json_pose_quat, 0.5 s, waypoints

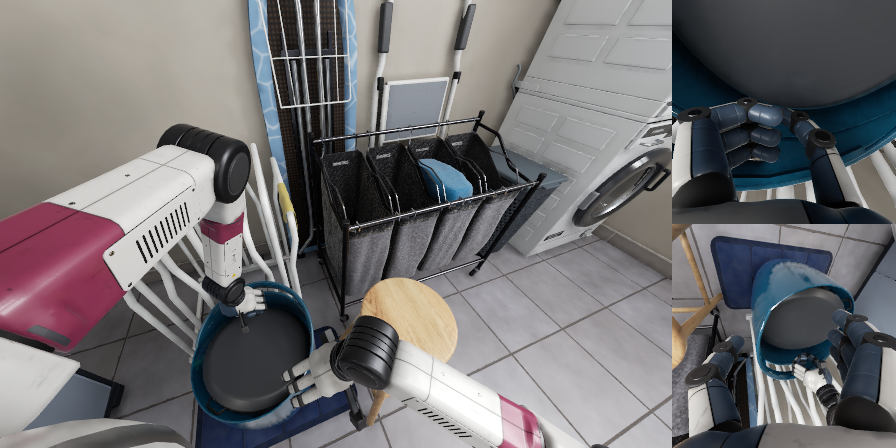R 454 133 566, -5 39 -92, -82 51 27, 99, tips 0 -58 145, 23 61 147, 0 59 147, -23 64 147. L 529 444 432, 14 16 -98, -77 64 0, 0, tips 0 0 145, 23 -11 108, 0 -11 108, -23 -11 109. Camera 342 36 1130, 67 32 -67, 43 -90 0
{"right": {"position": [0.454, 0.133, 0.566], "rotation": [0.070, -0.458, 0.865, 0.190], "gripper": 0.099, "thumb": [0.000, -0.058, 0.145], "index": [0.023, 0.061, 0.147], "middle": [0.000, 0.059, 0.147], "ring": [-0.023, 0.064, 0.147]}, "left": {"position": [0.529, 0.444, 0.432], "rotation": [0.096, -0.421, 0.901, 0.045], "gripper": 0.000, "thumb": [0.000, 0.000, 0.145], "index": [0.023, -0.011, 0.108], "middle": [0.000, -0.011, 0.108], "ring": [-0.023, -0.011, 0.109]}}

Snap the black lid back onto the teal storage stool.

{"right": {"position": [0.454, 0.133, 0.565], "rotation": [0.069, -0.458, 0.865, 0.191], "gripper": 0.098, "thumb": [0.001, -0.057, 0.146], "middle": [-0.002, 0.059, 0.147]}, "left": {"position": [0.539, 0.458, 0.378], "rotation": [0.097, -0.419, 0.901, 0.045], "index": [0.023, -0.011, 0.109], "ring": [-0.023, -0.011, 0.108]}}
